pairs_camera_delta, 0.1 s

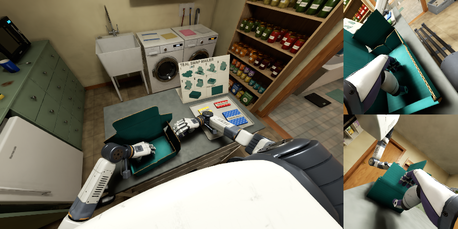R 40 120 665, -76 63 14, -44 -34 -83, 50, tips 15 14 124, 21 79 125, 4 80 125, -13 80 122, -27 82 109. L -143 243 652, 0 60 80, -87 39 -29, 55, tips 15 -11 124, 21 -80 125, 4 -82 125, -12 -83 122, -28 -86 109. Base. Head -23 53. Camera 683, 0 -61 -80

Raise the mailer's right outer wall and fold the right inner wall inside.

R: position x=-38 y=+3 z=-17 rotation rx=-0.5 ry=-0.7 rz=+0.5 grip=+1 thumb thumb_x=+0 thumb_y=+1 thumb_z=+0 index index_x=+0 index_y=+0 index_z=+0 middle middle_x=+0 middle_y=+0 middle_z=+0 ring ring_x=+0 ring_y=+0 ring_z=+0 little little_x=-1 little_y=+0 little_z=+0 | L: position x=-2 y=+8 z=+8 rotation rx=-0.1 ry=+0.1 rz=+0.0 grip=-1 thumb thumb_x=+0 thumb_y=-2 thumb_z=+0 index index_x=+0 index_y=-2 index_z=+0 middle middle_x=+0 middle_y=+0 middle_z=+0 ring ring_x=+0 ring_y=+0 ring_z=+0 little little_x=+0 little_y=+0 little_z=+0 | base forward=+0 left=+0 turn_left=+0.0 | head pan=-0.1 tilt=+0.0
